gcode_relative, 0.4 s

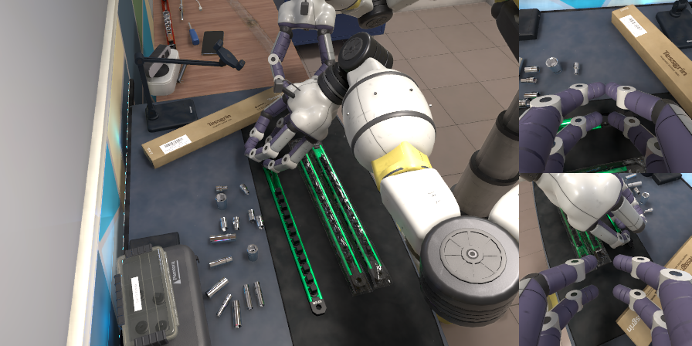R 643 40 124, 6 65 -75, 100 -9 0, 26, tips 29 -26 235, 29 26 235, -29 26 235, -29 -26 235. L 732 214 55, 65 9 -75, 14 -99 0, 0, tips 29 11 234, 29 -12 234, -29 -17 234, -29 17 235. Camera 664 918 784, 7 -66 -75, -100 -8 -2

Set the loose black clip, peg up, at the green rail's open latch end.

T1 G91 G1 X0.0 Y-0.1 Z0.0 A0.0 B0.0 C0.0 S26.4
T2 G91 G1 X-0.4 Y3.2 Z0.6
